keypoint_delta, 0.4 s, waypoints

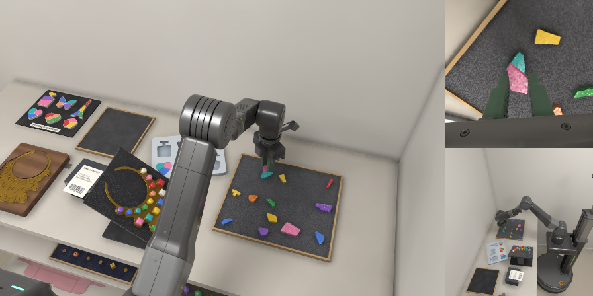R 133 1019 872, 1 100 0, 51 -1 -86, 21. Base. Camera 1084, -1 73 68, 100 2 0

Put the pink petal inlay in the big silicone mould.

R388501538526500502473500501 B500500500
